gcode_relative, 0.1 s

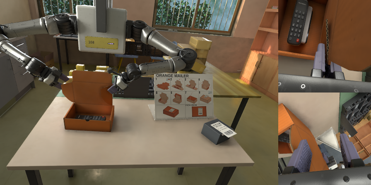R 264 -201 986, -29 69 -66, -91 2 42, 54. L 331 82 989, -9 -68 -73, -99 2 10, 5. Base. Camera 1216 137 1436, -88 11 -45, 7 99 9

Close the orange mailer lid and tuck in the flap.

T1 G91 G1 X7.1 Y-0.5 Z-0.9 A-0.2 B-1.1 C0.0 S54.1
T2 G91 G1 X0.0 Y0.0 Z0.0 A0.0 B0.0 C0.0 S0.0
